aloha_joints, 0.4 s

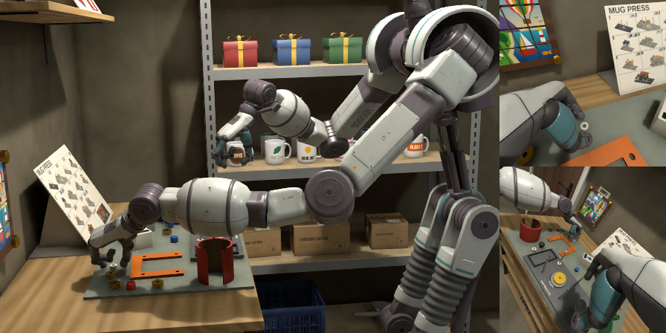R joints 33 42 -21 128 44 -86 18, 569 -191 218, 0 0 -100, 90 44 0, 30, tips 24 23 135, 24 93 137, 8 54 93. L joints 56 14 -29 56 42 -49 19, 919 101 33, 1 -43 -90, -100 -1 -1, 19, tips 22 -31 153, 23 -85 155, 8 -54 93. Torso joints 546. Base. Camera 656 1652 623, -7 -97 -22, -100 8 -3
[0.971, 0.246, -0.512, 0.975, 0.740, -0.859, 0.338, 0.16, 0.022, -0.031, 0.153, 0.023, -0.085, 0.155, 0.008, -0.054, 0.093, 0.577, 0.735, -0.370, 2.237, 0.761, -1.497, 0.309, 0.25, 0.024, 0.023, 0.135, 0.024, 0.093, 0.137, 0.008, 0.054, 0.093, 0.546, 0.000, 0.000, 0.000]

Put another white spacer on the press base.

[0.970, 0.241, -0.512, 0.958, 0.741, -0.844, 0.329, 0.15, 0.022, -0.031, 0.153, 0.023, -0.085, 0.155, 0.008, -0.054, 0.093, 0.578, 0.734, -0.371, 2.234, 0.762, -1.497, 0.308, 0.25, 0.024, 0.024, 0.135, 0.024, 0.093, 0.137, 0.008, 0.054, 0.093, 0.546, 0.000, 0.000, 0.000]
